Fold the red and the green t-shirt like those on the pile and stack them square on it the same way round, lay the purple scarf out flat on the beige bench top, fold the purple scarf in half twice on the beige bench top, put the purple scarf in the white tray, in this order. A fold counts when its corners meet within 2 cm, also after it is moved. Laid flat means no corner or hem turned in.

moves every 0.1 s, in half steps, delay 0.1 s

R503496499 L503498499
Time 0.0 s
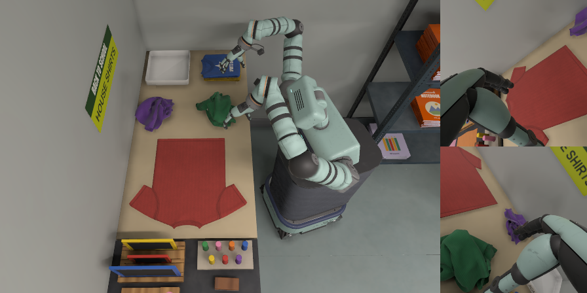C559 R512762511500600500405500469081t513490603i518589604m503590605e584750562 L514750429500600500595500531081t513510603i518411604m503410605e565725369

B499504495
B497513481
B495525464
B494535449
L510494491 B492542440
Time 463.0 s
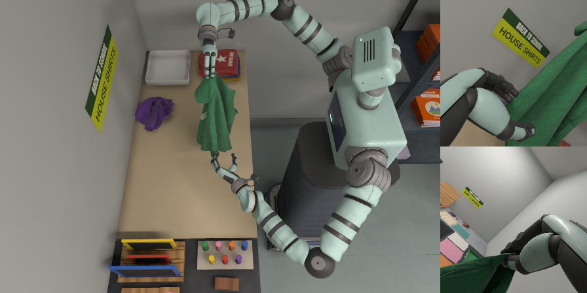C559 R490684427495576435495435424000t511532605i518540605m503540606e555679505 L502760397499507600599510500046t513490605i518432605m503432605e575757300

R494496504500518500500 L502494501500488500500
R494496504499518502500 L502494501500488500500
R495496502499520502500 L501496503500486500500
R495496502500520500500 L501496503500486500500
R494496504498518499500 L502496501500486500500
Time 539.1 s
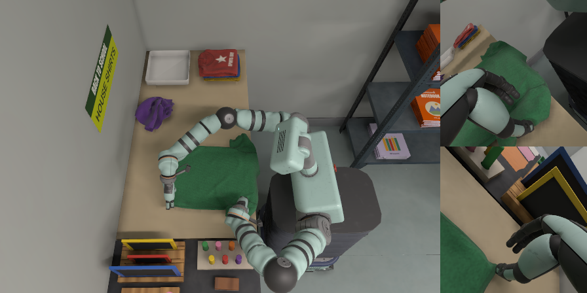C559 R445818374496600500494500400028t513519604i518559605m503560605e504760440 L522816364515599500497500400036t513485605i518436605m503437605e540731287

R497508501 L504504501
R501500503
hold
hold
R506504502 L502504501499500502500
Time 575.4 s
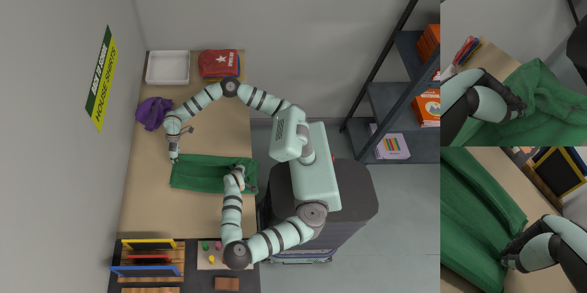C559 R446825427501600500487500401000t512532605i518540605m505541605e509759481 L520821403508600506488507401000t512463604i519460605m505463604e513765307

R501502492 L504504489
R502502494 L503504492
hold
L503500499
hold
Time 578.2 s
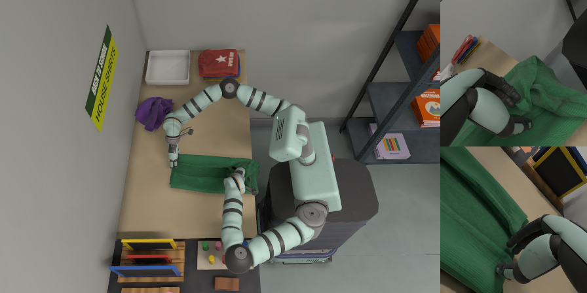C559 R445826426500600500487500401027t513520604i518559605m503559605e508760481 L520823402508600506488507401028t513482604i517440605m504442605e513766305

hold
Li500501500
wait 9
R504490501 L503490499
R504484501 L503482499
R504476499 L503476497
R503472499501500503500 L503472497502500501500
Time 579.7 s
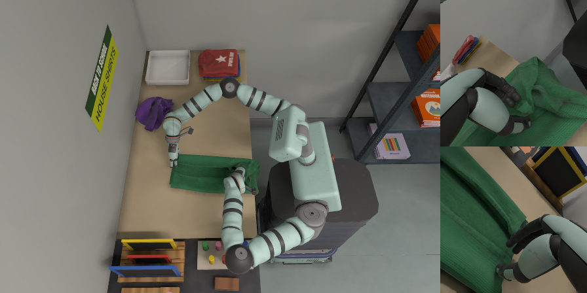C559 R445825426500600500487500401027t513520605i518559605m503559605e509759481 L520821401508600506488507401026t513480604i518441605m504442605e514765305

R504470499 L503470497
R506472502 L502470494503500499500
R505472504 L500470494504500499500
R505472504 L499472496
R508476503 L499478496502500501500
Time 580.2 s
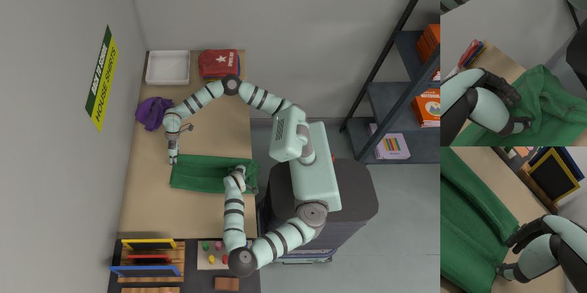C559 R446817427499600500487500401027t513520605i518559605m503559605e511755482 L520813400508599508488509401026t513480604i518441605m504442605e516762301

R508482503 L501484496503500499500
hold
R502496501
hold
hold
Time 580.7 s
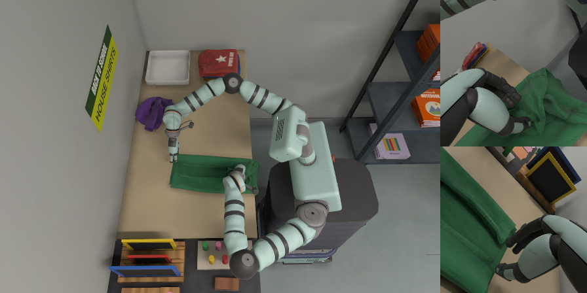C559 R446815427499600500487500401027t513520605i518559605m503559605e511754482 L520811399509599510488511401026t513480604i518441605m504442605e517762300

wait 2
R503500497t500495500i500505500m500505500
R503502492500498500500t500490500i500510500m500510500
R504504489t500485500i500515500m500515500
R504506489500498500500t500482500i500517500m500518500
R504508489500496500500t500483500i500518500m500518500
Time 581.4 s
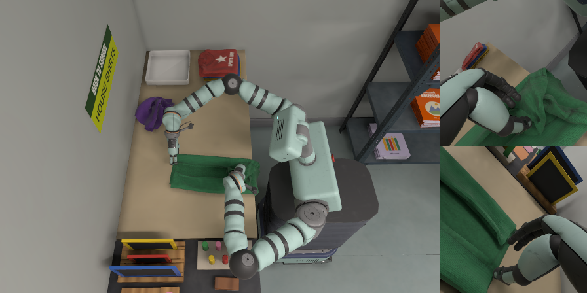C559 R447816426500600500488500401043t513512605i518568605m503568605e511754481 L520811399509599510488511401026t513480604i518441605m504442605e517762300

R504508489t500483498i500515499m500517500
R504508489500498500500
R503508491i500505499
R503508491
R505510491t500499500
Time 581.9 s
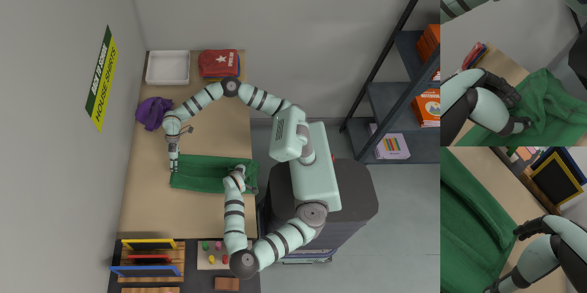C559 R447819423500600500490500401081t513490603i518589604m503590605e509756479 L520811399509599510488511401026t513480604i518441605m504442605e517762300

R505510491
R503508491
R503506492
R504504495
hold
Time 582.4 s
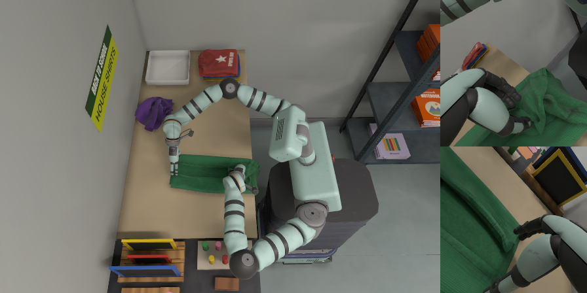C559 R447822421500600500490500401081t512489603i518590604m503590605e508758478 L520811399509599510488511401026t513480604i518441605m504442605e517762300

hold
hold
R502502501
R502506501
R502508501
R504510501 L502496501
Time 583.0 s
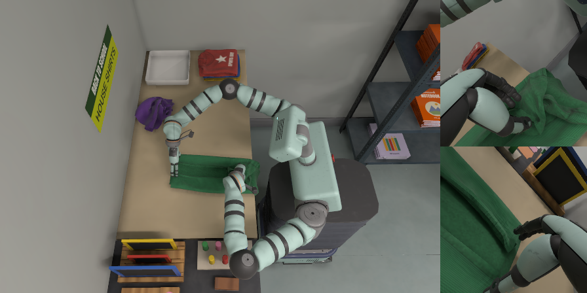C559 R447824420500600500490500401081t512489603i518590604m503590605e508758478 L520811399509599510488511401026t513480604i518441605m504442605e517762300

R504512499
R503510499498498499500
R503508499
R502506501500500500500
hold
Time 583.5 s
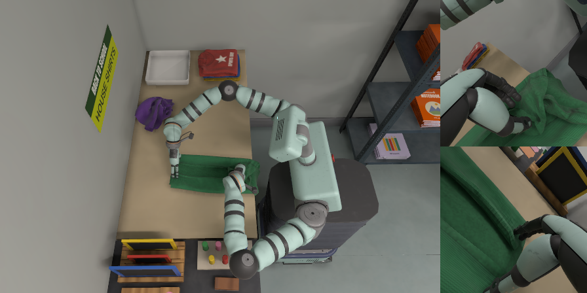C559 R447827420500600499491499400081t512489603i518590604m503590605e507761478 L520810399509599510488511401026t513480604i518441605m504442605e517762300

hold
hold
R503496497
R503496492
R502496488
R502496488
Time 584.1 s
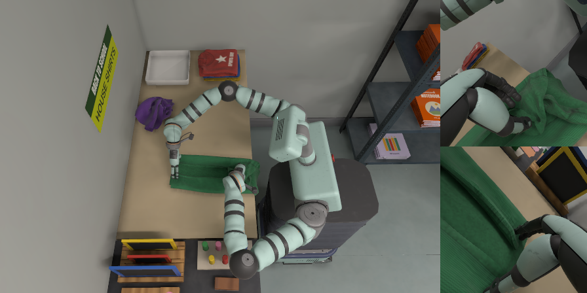C559 R447828420500600500491500400081t513489603i518590604m503590605e507761477 L520810399509599510488511401026t513480604i518441605m504442605e517762300

R503498486
R503498486
R502496488
R503496486
R503496486
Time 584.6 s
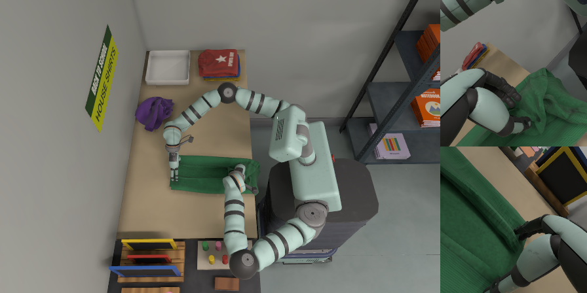C559 R447828416500600500491500400081t513489603i518590604m503590605e506761475 L520810399509599510488511401026t513480604i518441605m504442605e517762300

R502496488
R503496491
R504498493
R503498497
hold
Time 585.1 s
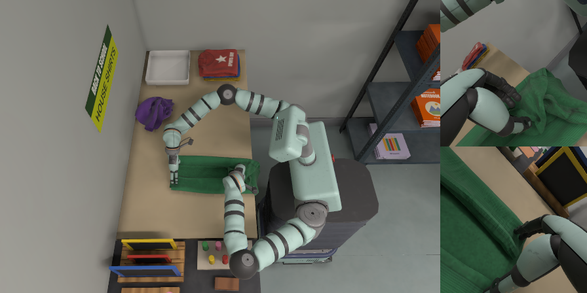C559 R447828413500600500491500400081t513489603i518590604m503590605e506761473 L520810399509599510488511401026t513480604i518441605m504442605e517762300

hold
R504478501t500507501i500497501m500497500 L499490491498496506500t500503500i500497500m500497500
R504458501501502503500t500513501i500492501m500491500 L493482483497492509500t500504500i500496500m500496500
R506450502501504503500t500516501i500488501m500488500 L490478473496486511500m500496500
R504450506500504500500t500513500i500487500m500488500 L486478466495482509500e533472471
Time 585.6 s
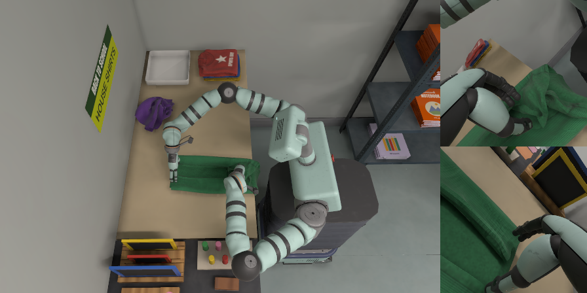C559 R447822413499600500490500401074t513498604i518584605m503585605e507759473 L518808397504600508492509401031t513483604i518439605m504439605e519760299

R502456511500508500500t500512500i500489500m500488500e509476499 L480480459494480504500e534480469
R502462518500512500500i500488500m500488500 L477482456495480502500
R502464524500514500500t500508500i500488500m500488500 L474484453496480501500
R502468530500514500500i500498500m501500500 L472486452496478499500
R502470539500512500500t501513498i499495499m500499499 L471488450496478499500
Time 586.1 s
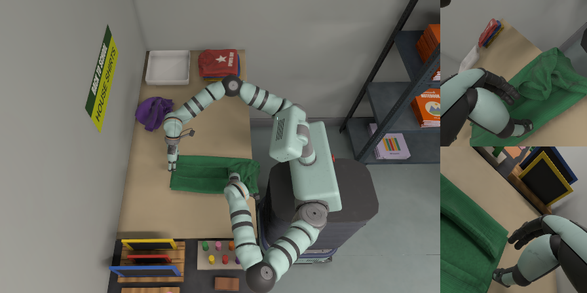C559 R447812417499600500480500402040t513513604i518565605m503567605e510751476 L511804384499600505511505401034t513484604i518437605m504437605e529755290

R504474544500512500500t500502500i500498500m500496500 L469488447494478500500
R502480549500514500500t500503500i500494500m500495500 L466490444494478500500
R503486552502512501500t500496501i500499500m500499500 L464492443496480501500
R502490543502510501500t500500501i500499500m500499500 L472494452497484501500
R502494530501508498500t500498500i500501500m500499500 L482496466498488499500
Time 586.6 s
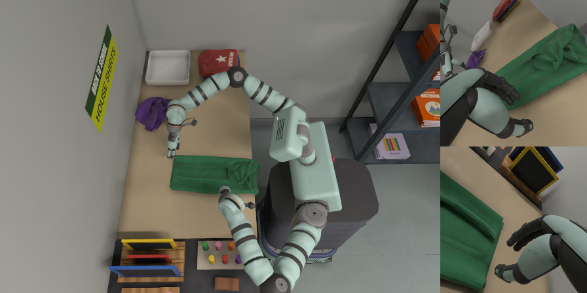C559 R447807431499600501467500405034t513517604i518562605m503565605e517746485 L501802368499600501532501405034t513484604i518437605m504437605e541756280

R502496518m500498500 L491498482
R502496507500500500500
hold
hold
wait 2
B496498500
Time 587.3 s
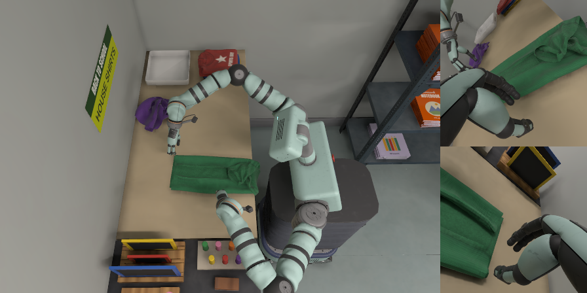C559 R447807433500600501466500406034t513516604i518563605m503563605e517746486 L500802366500600500534500406034t513484604i518437605m504437605e542757279

B486493499
B472486499
B461481499
B455478498
B456478498
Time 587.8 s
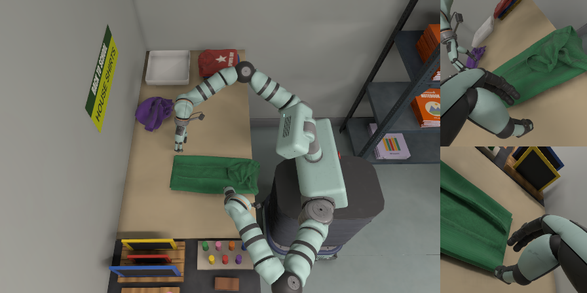C559 R457807439500600501466501406034t513516604i518563605m503563605e529746493 L510802371500600500534500406034t513484604i518437605m504437605e553756285

B463482498
B475488499
B489495499
L494502494500500500500
hold
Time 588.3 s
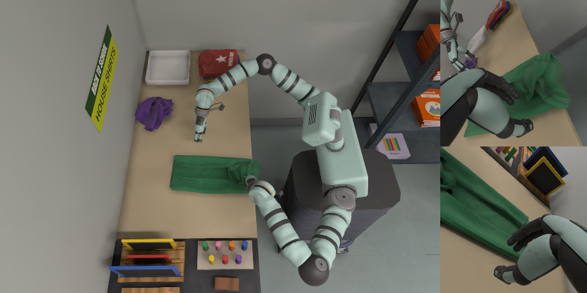C559 R475806449499600500465500406034t513516604i518563605m503563605e545747501 L528801381500600500534500406034t513484604i518437605m504437605e568757294

hold
L509490503
hold
hold
L500500500
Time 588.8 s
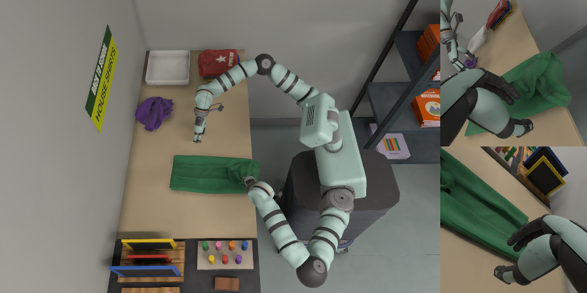C559 R475806449500600501465500406034t513516604i518563605m503563605e545746501 L527801381499600500534500406034t513484604i518437605m504437605e568756294

hold
hold
hold
L503496503502500501500
L501492511505504498500
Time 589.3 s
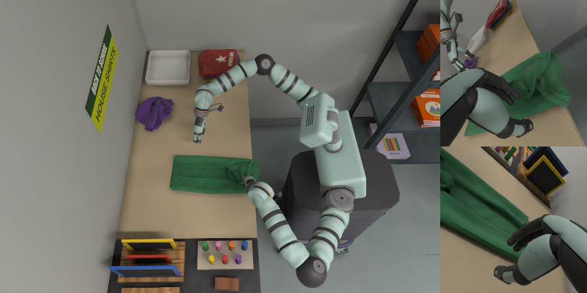C559 R475807448500600501465500406034t513516604i518563605m503563605e545746501 L527802381500600500534500406034t513484604i518437605m504437605e568756294

L497486522512508496500
L491480533518508496500e479504512
L488472542525510496500e478498516
L483462551533510496500e473504518
L472454556541508497500e468512519
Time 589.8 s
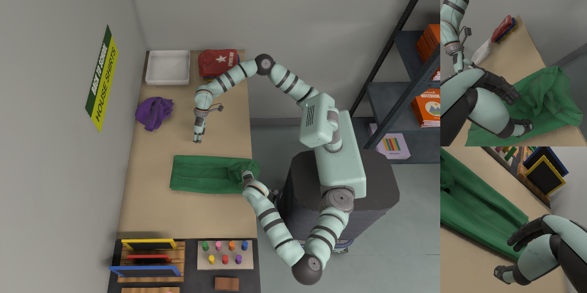C559 R474807448500600501465500406034t513516604i518563605m503563605e545746501 L525798388504599513527512405034t513484604i518437605m504437605e564757296

L460444560545504498500e464510524
L447436562551498500500e461512529
L431430561554490502500e461516529
L410428552554480504500e457516534
L393430542551470505500e455520538
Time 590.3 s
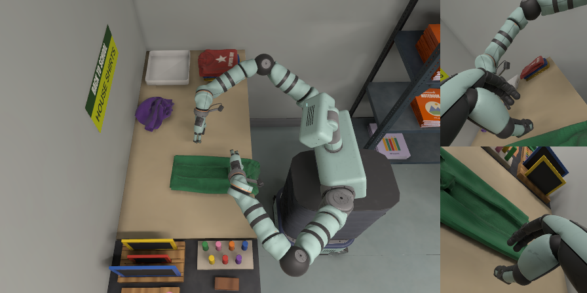C559 R474807448500600501465500406034t513516604i518563605m503563605e545746501 L509780407503581558528555421034t513484604i518437605m504437605e553759305

L376440530547460503500e457520540
L358456513539448503500e455526544
L348474495527438501500e457526547
L345500477511432498500
L352528462496430492500e461528552
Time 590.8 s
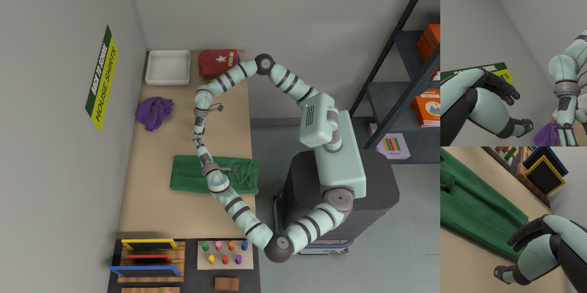C559 R474807449500600501465500406034t513516604i518563605m503563605e545746501 L474767412474558578550577459034t513484604i518437605m504437605e545762314

L369554451482432483500e465526554
L394578445469440475500e469522555
L426590445460452467500e471524554
L455596451456464462500e472522556
L483594463457476458500e479514554
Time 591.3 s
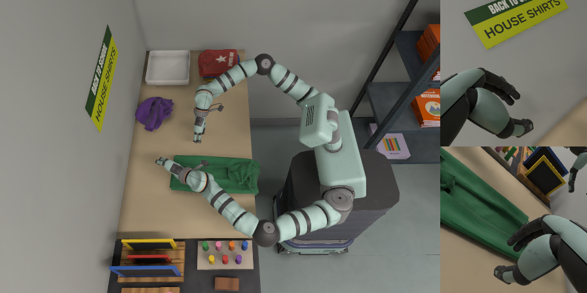C559 R474807449500600501465500406034t513516604i518563605m503563605e545746501 L440785398452577541579559482034t513484604i518437605m504437605e536767327

L506584475462490457500e480514552
L522570484465500459500
L529558491472506463500
L531544496479508468500
L528530499486508474500
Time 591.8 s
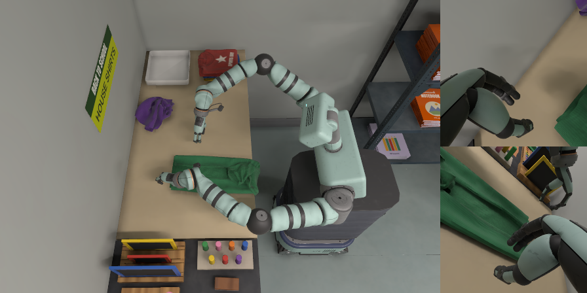C559 R474807449500600501465500406034t513516604i518563605m503563605e545746501 L442808391484598508595517474034t513484604i518437605m504437605e532770338

L523518501491508482500
L516510501495506490500
L509502499498502495500
hold
hold
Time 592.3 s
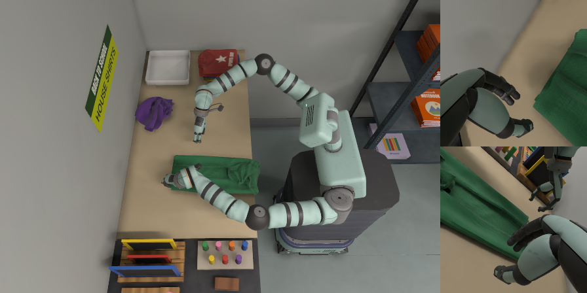C559 R474807449500600501465500406034t513516604i518563605m503563605e545746501 L447814391500600500595500468034t513484604i518437605m504437605e531772342

hold
R502496494497500501500
R493490483492500506500
R483482464485498514500e486512487
R469470447475498523500e484516486
R457456433466504531500e484518486
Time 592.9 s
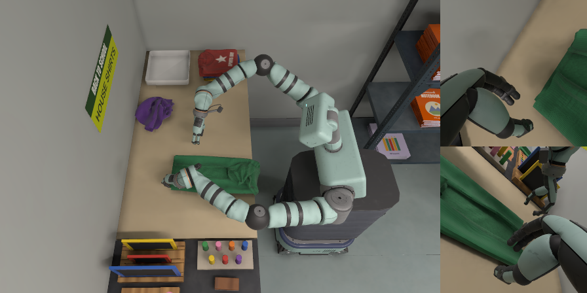C559 R472805444495600494466493406034t513516604i518563605m503563605e545747500 L447814391500600500595500468034t513484604i518437605m504437605e531772342

R447446427461510535500e481522483
R436436427457518538500e476532483
R428432439457528538500e477532480
R422434461459540535500e475536481
R419446483463552528500e474544483
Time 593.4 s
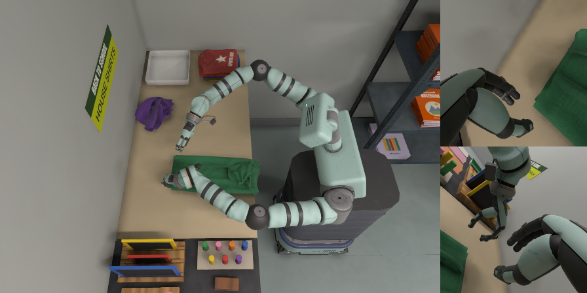C559 R452788424458582462463446424034t513516604i518563605m503563605e540753496 L447814391500600500595500468034t513484604i518437605m504437605e531772342

R424468506472560514500e475544479
R434498526484562499500e476544477
R454528537493560483500e479546480
R478558539501554466500e480544478
R500576536507544454500e482540477
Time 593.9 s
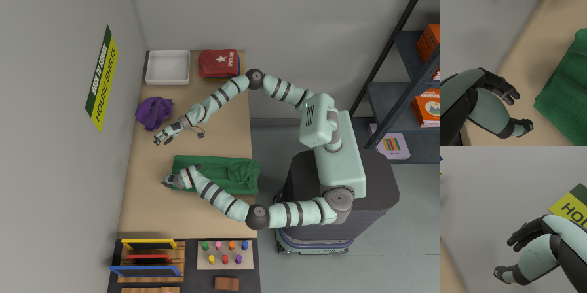C559 R434786428439576476435435460034t513516604i518563605m503563605e536760492 L447814391500600500595500468034t513484604i518437605m504437605e531772342

R523584531510534446500e486534478
R537578527510524444500e489526482
R545562522509514448500e491518482 Le499500510
R549550519509508455500e492518487 L504498499
R544534513507504462500e494512485
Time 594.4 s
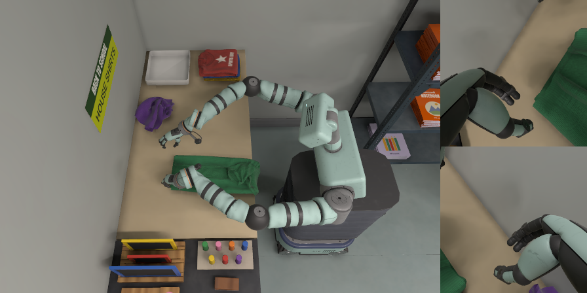C559 R441808437478597496405477480034t513516604i518563605m503563605e533767489 L447815391500600500595500468034t513484604i518437605m504437605e531771342

R535524508503500472500
R522508503501500484500
R512502502501500492500
hold
hold
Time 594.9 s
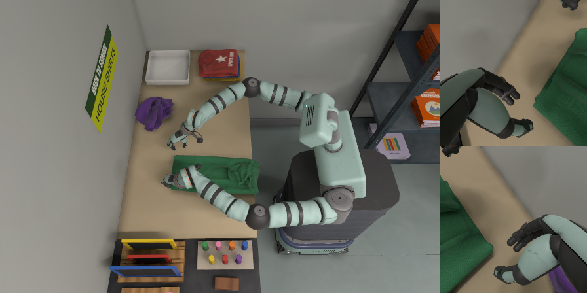C559 R449814439500600500402500480034t513516604i518563605m503563605e532768488 L447814391500600500595500468034t513484604i518437605m504437605e531771342

R503502492 L506502506
R503510484 L506510515
R503518480 L506518519
R501522479501500503500 L506522519
R502524482 L507524517
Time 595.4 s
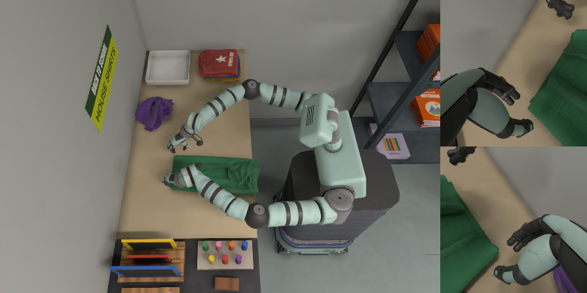C559 R449818436500600500402500480034t513516604i518563605m503563605e531770485 L447818394500600500595500468034t513484604i518437605m504437605e531773344

R503526486 L506526515
R503528491 L505526510
R504528493 L504526506
R505522498 L505522504
R503514499 L504516501
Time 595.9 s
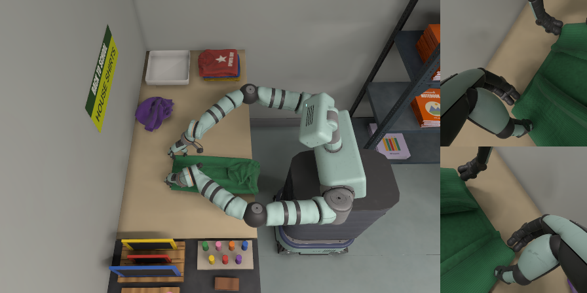C559 R449826433500600500402500480034t513516604i518563605m503563605e531774484 L448826397500600500595500468034t513484604i518437605m504437605e530777346

hold
R504500499
hold
hold
L504498499
L504500499
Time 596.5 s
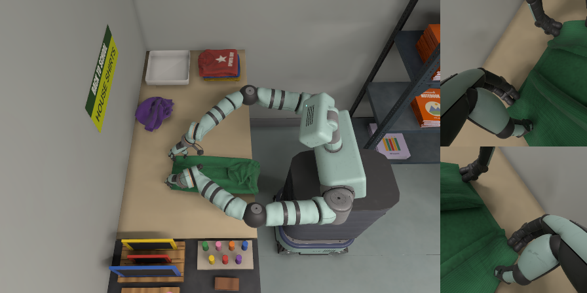C559 R449828433500600500402500480034t513516604i518563605m503563605e530775483 L448828397500600500595500468034t513484604i518437605m504437605e530777346

R504500501t500499501 L504502499
L504504499
R504500499 L503506499
R503500499t499500500 L503506499
R502502501 L504506499
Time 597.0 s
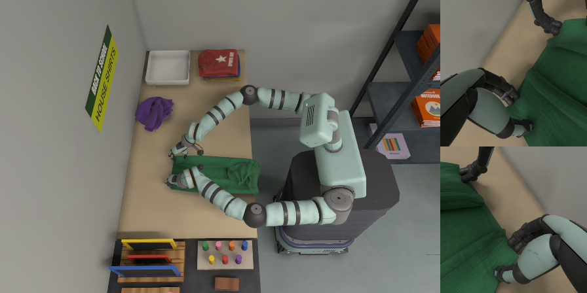C559 R449828433499600500402499480035t513516605i518563605m503563605e530775483 L448828397500600500595500468034t513484604i518438605m504437605e530778346

hold
R502502501
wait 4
Rt499500499
hold
hold
L503504499m499500501
hold
R502502501t500502500i500498500m500497500 Lt500497500i500502500m500502500
Rt500504500i500496500m500495500 L504506499t500495500i500505500m500505500
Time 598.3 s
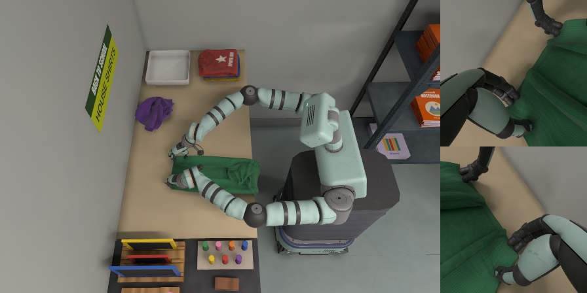C559 R449828433499600500402499480034t512516604i518562605m503563605e530775483 L448828397500600500595501468034t513484604i517438605m503438605e530778346

R504502501 L507506498
R506502502i500496500m500495500 L508504496t500496500m500505500
R506502500t500503500i500496500m500495500 Lt500496500i500505500m500505500
R506502500t500503500i500496500m500495500 L507506498t500496500m500505500
R506502502i500496500m500495500 Lt500496500i500505500m500505500
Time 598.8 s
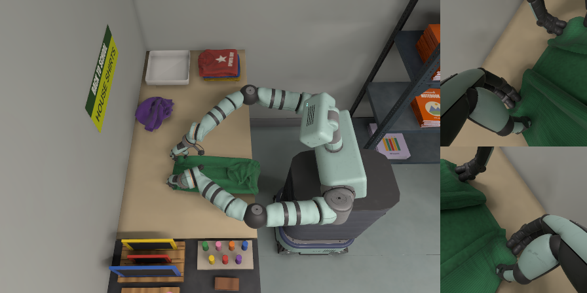C559 R449828433499600500402499480025t512519604i518558605m503556605e530775484 L448828397500600500595501468023t513479604i517443605m503444605e530778345

R506502502t500503500i500496500m500495500 L508506496t500496500i500505500m500505500
R506504502t500503500i500496500m500495500 L508506496t500496500i500505500m500505500
R506504502t500503500i500496500m500495500 L508506496t500496500i500505500m500505500
R506502502t500503500i500496500m500494499 Lt500495500i500505500m500505500
Rt500504500i500496500m500494499 L505506498t500495500i500505500m500505500
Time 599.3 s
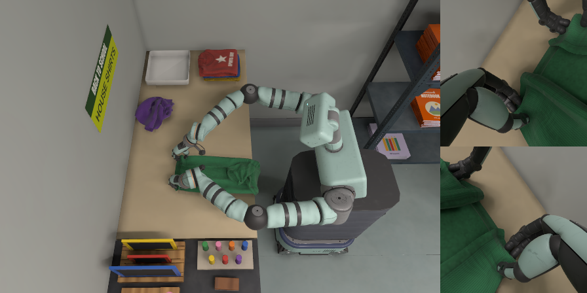C559 R450828433499600500402499480016t513523604i518553605m503550606e531775485 L450828397500600500595501468012t513474605i517449605m503451605e530778343

R504504501i500496500m500494499 Lt500495500i500506500m500505500
Rt500504500i500495500m500495500 Lt500494500i500506500m500506500
Rt500504500i500495500m500495500 Lt500493500i500507500m500506500
Rt500505500i500495500m500494500 Lt500493499i500508498m500506499
Rt500505500i500494500m500494499 Lt500496499i500508498m500506499
